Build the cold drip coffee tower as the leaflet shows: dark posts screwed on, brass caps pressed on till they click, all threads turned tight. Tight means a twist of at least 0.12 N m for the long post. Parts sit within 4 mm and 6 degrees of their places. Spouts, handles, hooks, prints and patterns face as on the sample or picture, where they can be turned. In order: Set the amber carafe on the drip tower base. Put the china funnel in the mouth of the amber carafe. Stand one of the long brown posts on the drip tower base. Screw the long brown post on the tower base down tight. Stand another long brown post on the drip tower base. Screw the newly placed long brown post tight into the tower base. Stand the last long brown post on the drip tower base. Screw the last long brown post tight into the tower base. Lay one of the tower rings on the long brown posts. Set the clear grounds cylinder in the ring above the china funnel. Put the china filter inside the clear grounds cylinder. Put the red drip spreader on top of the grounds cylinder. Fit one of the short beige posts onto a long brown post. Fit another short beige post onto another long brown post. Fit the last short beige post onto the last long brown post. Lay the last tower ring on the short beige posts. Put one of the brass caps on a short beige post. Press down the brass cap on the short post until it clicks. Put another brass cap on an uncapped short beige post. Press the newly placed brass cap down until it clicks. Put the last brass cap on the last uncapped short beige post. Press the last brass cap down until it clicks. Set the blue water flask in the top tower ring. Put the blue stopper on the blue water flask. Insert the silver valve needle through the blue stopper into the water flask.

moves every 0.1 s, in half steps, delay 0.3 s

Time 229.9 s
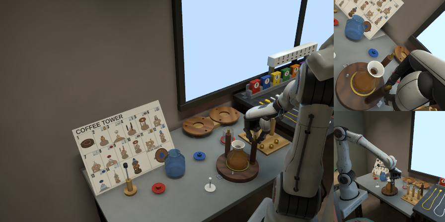C531 R584692501499600500426499567000t513552675i523580678m509563599r486558589l469558580e585576398

Rt488503500i512497500
R500500500t485508500i514493500
Rt489509500i509492500
Rt499510500i502491499
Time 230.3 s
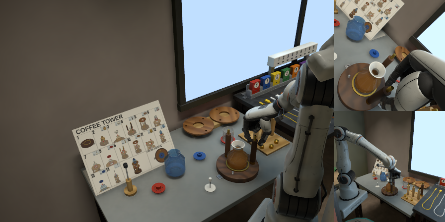C531 R583692500499600500426499567014t517540677i525587678m509563599r486558589l469558580e584576397

Rt508512499i495487497
Rt512514498i492484495
Rt512507499i493488496
Rt513507499
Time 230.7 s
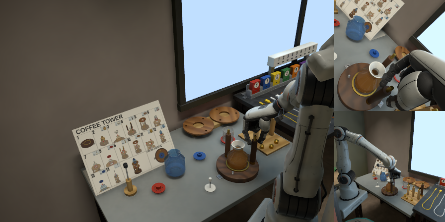C531 R583692500499600500426499567000t503549677i539579678m509563599r486558589l469558580e584576398

Ri494488495
Rt514508498i494488494
Rt514509497i493488494
Rt516509497i494487494
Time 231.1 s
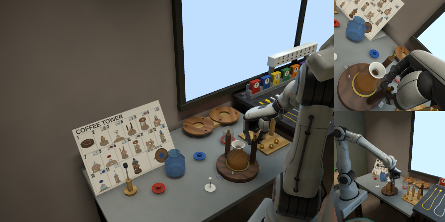C531 R583692500498600500426499567000t507552677i536578679m509563599r486558589l469558580e584576398

Ri495486494
Rt515510497i496486495
Rt514510497
Rt509492501i498503500
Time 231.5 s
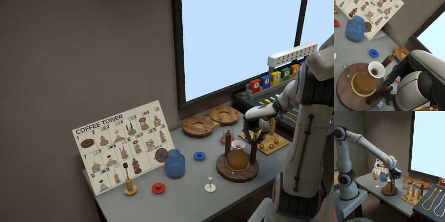C531 R583692501499600500426499567000t510551676i529581678m509563599r486558589l469558580e585576398

Rt508488501i500507500
Rt506489502i500507500
Rt498496500i504504500
Rt489501500i510499500
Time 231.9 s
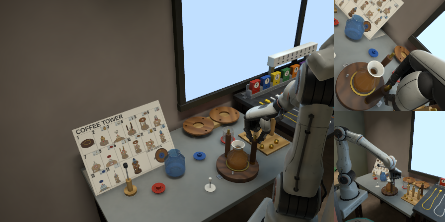C531 R584692501499600500426499567000t513550675i523581678m509563599r486558589l469558580e585576398

Rt485506500i514494500
Rt487509500i513492500
Rt495510500i505491500
Rt505512500i498489498
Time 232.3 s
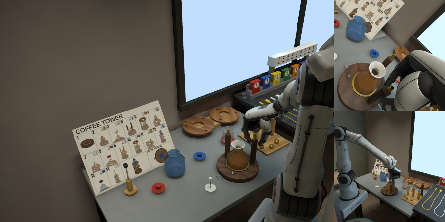C531 R583692500499600500426499567014t515540676i528587678m509563599r486558589l469558580e584576398

Rt511514499i492485496
Rt514508500i493487496
hold
Rt513507499i494488495
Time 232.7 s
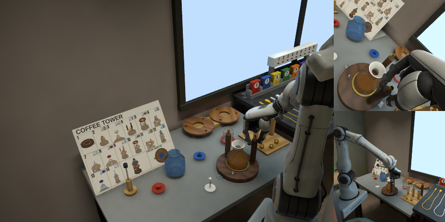C531 R583692500499600500426499567000t505552677i539578678m509563599r486558589l469558580e584576398

Rt514508498i493488494
Rt514508497i492488494
Rt515508497i493487494
Rt515509497i494487494
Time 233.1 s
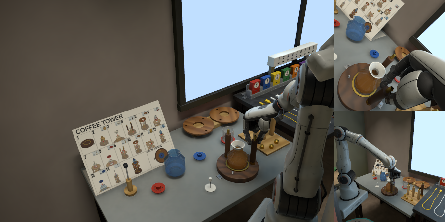C531 R583692500498600500426499567000t508552677i536579679m509563599r486558589l469558580e584576398

Rt515510497i496486494
Rt515510497
Rt509493501i497502500
Rt508490501i499505500
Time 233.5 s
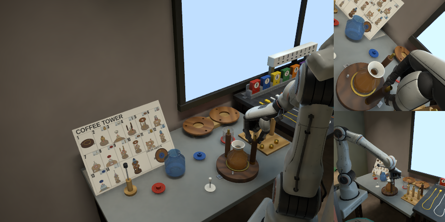C531 R584692501499600500426499567000t511551675i526581678m509563599r486558589l469558580e585576398

Rt507489501i499507500
Rt500495500i502504500
Rt493500500i508501500
Rt486505500i513496500
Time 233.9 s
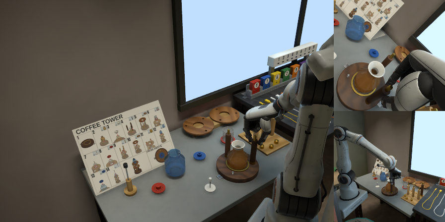C531 R584692500499600500426499567011t519542676i523585678m510563599r486558589l469558580e585576398

Rt485509500i514492500
Rt491509500i509492500
Rt501510500i501490499
Rt510513499i494487496
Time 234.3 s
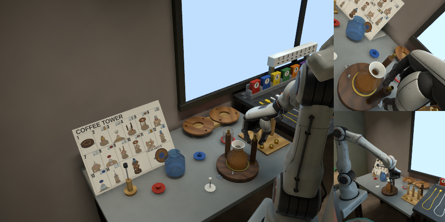C531 R583692500499600500426499567010t509543676i534584678m509563599r486558589l469558580e584576398

Rt512514499i491484495
Rt512507500i493488496
Rt513507499
Rt514507498i494488494
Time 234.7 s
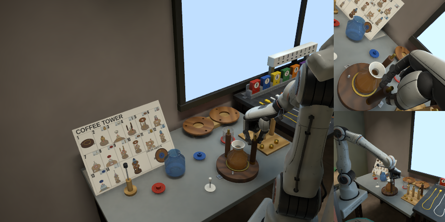C531 R583692500499600500426499567000t506553677i538577678m509563599r486558589l469558580e584576398

Rt514507498i493488494
Rt515508497i493488494
Rt515509497i493487494
Rt515510497i494486494
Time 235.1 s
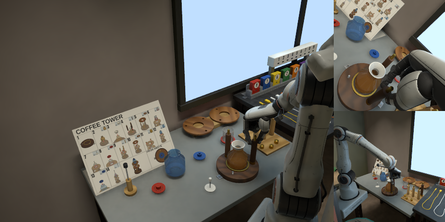C531 R583692500499600500426499567000t508552676i535579679m509563599r486558589l469558580e584576398

Rt515510497
Rt514510497i499487495
Rt508491501i498504500
Rt507488502i499507501
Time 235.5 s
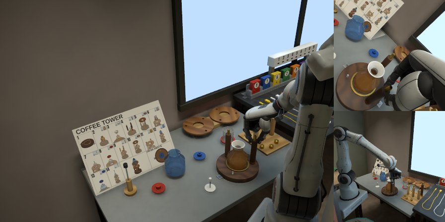C531 R584692501499600500426499567000t512551675i525580678m509563599r486558589l469558580e585576398

Rt506489502i501507501
Rt497497500i506503500
Rt488502500i511498500
R500500500t485507500i514494500
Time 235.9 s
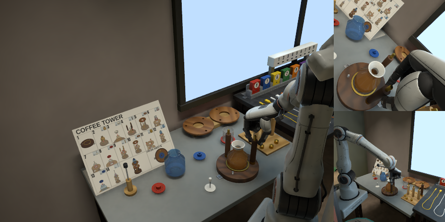C531 R584692500499600500426499567012t519541677i522585678m510563599r486558589l469558580e585576398

Rt487509500i511492500
Rt497510500i504491499
Rt506512499i496488497
Rt512514498i492485495
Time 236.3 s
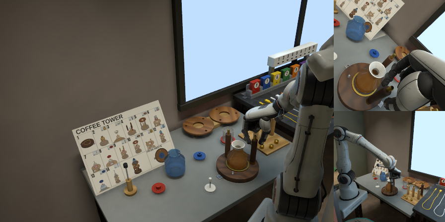C531 R583692500499600500426499567008t506544677i537583678m509563599r486558589l469558580e584576398

Rt513507500i493487496
Rt513507500i494488496
Rt513507499i494488495
Rt514508498i493488494
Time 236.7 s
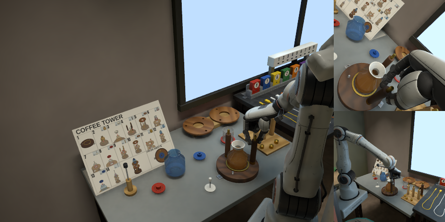C531 R583692500499600500426499567000t506553676i537578678m509563599r486558589l469558580e584576398

Rt514508497i493488494
Rt515509497i494487494
Rt515509497i495486494
Rt515510497i496486495
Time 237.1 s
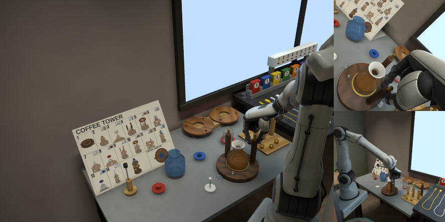C531 R583692500499600500426499567000t508552676i533580679m509563599r486558589l469558580e584576398

Rt515510497
R497498492t509492501i497503500
Rt508489502i499506500
Rt507488502i499507500
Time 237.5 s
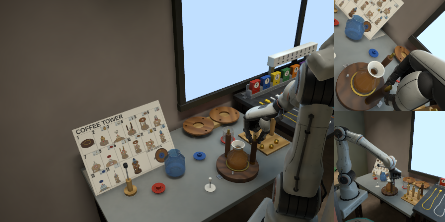C531 R584692501499600500426499567000t512552675i524580678m509563599r486558589l469558580e585576398

Rt499496500i503504500
Rt491501500i509500500
Rt486506500i514495500
Rt486509500i514492500
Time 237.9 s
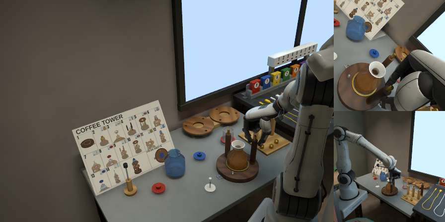C531 R583692500499600500426499567014t520540677i523586678m510563599r486558589l469558580e584576398

Rt493509500i507492500
Rt502511499i498489498
Rt510513499i493486496
Rt512513498i492484495
